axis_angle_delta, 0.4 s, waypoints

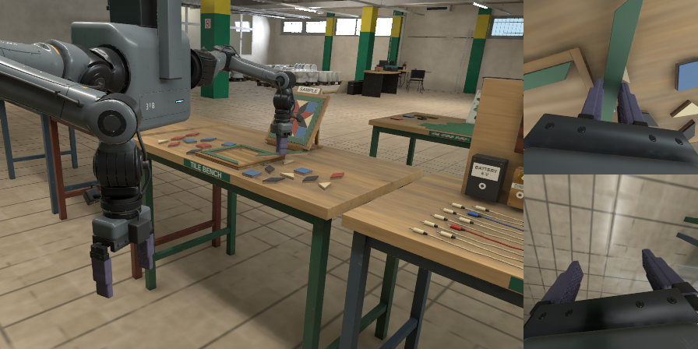R 332 -450 55, 0 0 -100, 0 100 0, 94. L 221 585 55, 1 1 -100, 70 -71 0, 26. Base. Camera 808 -945 460, -38 87 -30, 91 41 5

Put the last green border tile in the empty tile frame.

right position: 0.0 0.0 0.0
left position: -7.1 -4.5 -0.6; rotation: -0.04 0.01 1.00 22.9; gripper: 0.0
base: 0.0 0.0 0.0
